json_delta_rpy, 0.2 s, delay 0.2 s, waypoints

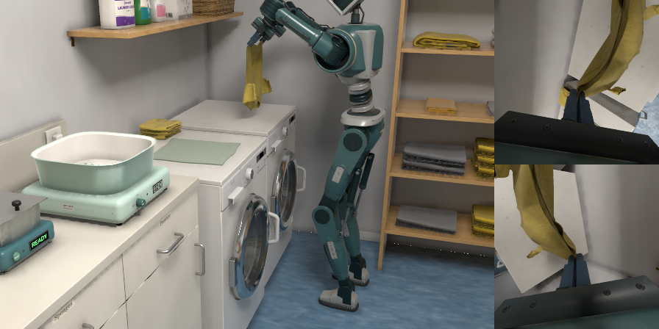R 549 -157 389, 66 10 -75, 74 13 66, 2. L 522 41 394, 66 12 -75, -74 -12 -67, 3. Base. Camera -646 2468 703, 42 -85 -32, -90 -44 0

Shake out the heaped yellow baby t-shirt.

{"right": {"position": {"x": 30.1, "y": 6.4, "z": 22.9}, "rotation": {"roll": 1.9, "pitch": -8.3, "yaw": -0.6}, "grip": 0.00}, "left": {"position": {"x": 28.8, "y": 5.7, "z": 22.1}, "rotation": {"roll": 1.3, "pitch": -8.9, "yaw": -0.1}, "grip": 0.00}, "base": {"forward": -0.4, "left": 0.2, "turn_left": 0.0}}
